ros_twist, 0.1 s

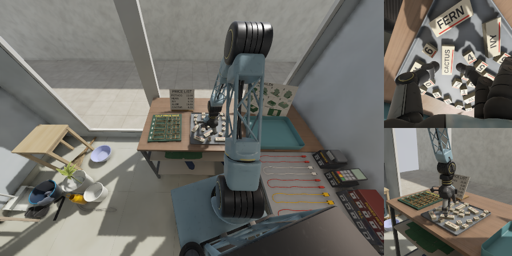R 594 -144 58, 3 1 -100, 96 29 3, 39, tips 0 -32 176, 30 123 158, 0 30 178, -30 123 158. Camera 13 181 908, 60 -18 -78, -29 -96 0

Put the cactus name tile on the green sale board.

twist: {linear: {x: 0.000, y: -0.001, z: -0.040}, angular: {x: 0.00, y: 0.00, z: 0.00}}
gripper: {position: 0.039}
thumb: {thumb_x: 0.000, thumb_y: 0.000, thumb_z: 0.000}
index: {index_x: 0.000, index_y: 0.000, index_z: 0.000}
middle: {middle_x: 0.000, middle_y: 0.000, middle_z: 0.000}
ring: {ring_x: 0.000, ring_y: 0.000, ring_z: 0.000}
